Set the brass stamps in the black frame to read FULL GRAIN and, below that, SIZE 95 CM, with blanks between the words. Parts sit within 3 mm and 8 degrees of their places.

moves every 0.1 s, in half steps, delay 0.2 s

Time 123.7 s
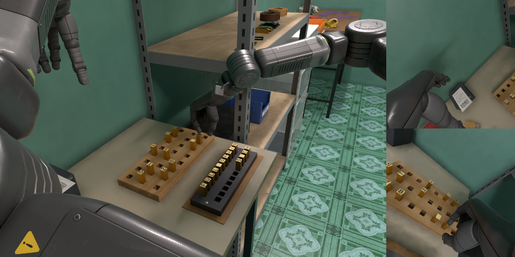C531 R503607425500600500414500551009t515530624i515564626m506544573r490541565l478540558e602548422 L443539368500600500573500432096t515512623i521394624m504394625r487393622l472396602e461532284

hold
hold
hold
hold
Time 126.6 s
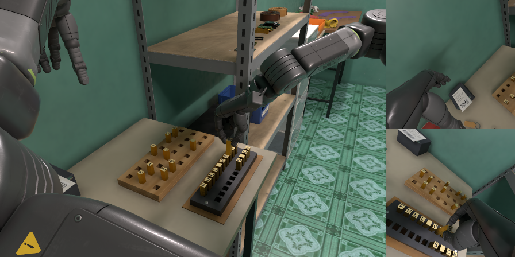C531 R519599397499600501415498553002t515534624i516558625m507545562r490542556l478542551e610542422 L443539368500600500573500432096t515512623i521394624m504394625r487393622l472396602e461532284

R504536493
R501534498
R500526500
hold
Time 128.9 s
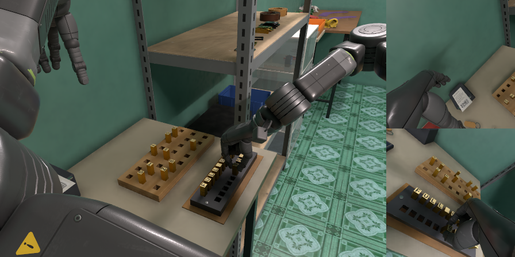C531 R522615393500600501416500554002t515534624i516558625m507545562r490542556l478542551e607551423 L443539368500600500573500432096t515512623i521394624m504394625r487393622l472396602e461532284

R499492498t500498500i500502500e496490499
R499476498t500498500i500502500e502480499
R500460500t501497500i500503500
R492458509t500498500m500500501l500500501
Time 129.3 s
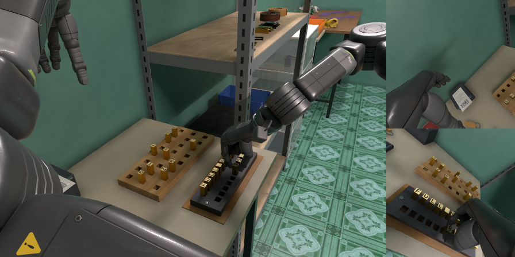C531 R522615393500600501416500554005t515532624i516560626m507545562r490542556l478542551e607550423 L443539368500600500573500432096t515512623i521394624m504394625r487393622l472396602e461532284

R481468520500498500500t500499500i499502500m500499504r500500503l501498502
R465480536i499502500r500499504l501498505
R454488549500498500500m500499507l500499503
R446494558498498501500m500500505r500499505l500499505e479494498
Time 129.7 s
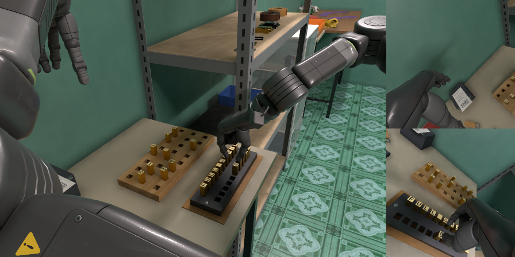C531 R519607396500600501416500554009t515530624i515563626m507544565r490541558l478540552e607546422 L443539368500600500573500432096t515512623i521394624m504394625r487393622l472396602e461532284

R442496565
R438496566500498500500m499500502r500500504l501500504
R440498566500496500500m499500502r500500502l501500502
R444498558501496502500m500500502r500500502
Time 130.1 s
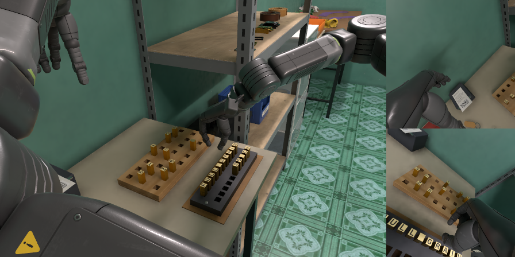C531 R507606408500600500415501553009t515530624i515564626m507544570r490540564l478539558e603545422 L443539368500600500573500432096t515512623i521394624m504394625r487393622l472396602e461532284

R453498552m500500502
R465504537m500500502
R476508526m500500502
Re487500498
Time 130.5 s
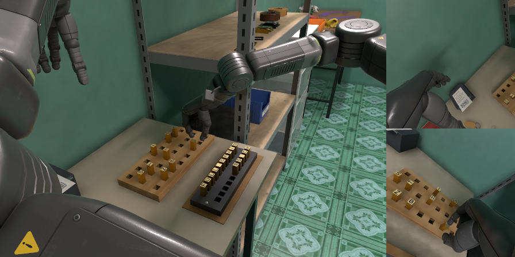C531 R497607418501600499414501551009t515530624i515564626m506544572r490540566l479539559e596547421 L443539368500600500573500432096t515512623i521394624m504394625r487393622l472396602e461532284

R497500503
hold
hold
hold
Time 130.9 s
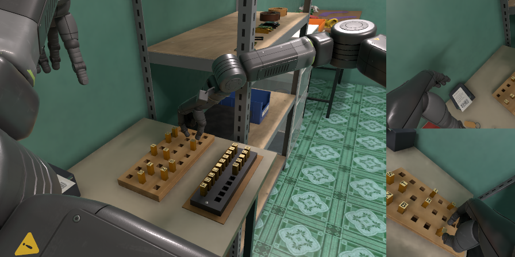C531 R494608422500600500414500551009t515530624i515564626m506544574r490540566l479539559e593547421 L443539368500600500573500432096t515512623i521394624m504394625r487393622l472396602e461532284

R501514498500498500500
R501528498t500502500i500496500
R502532499t500504500i501494500
R502520499t500504500i501494500
R502510499t500504500i501494500
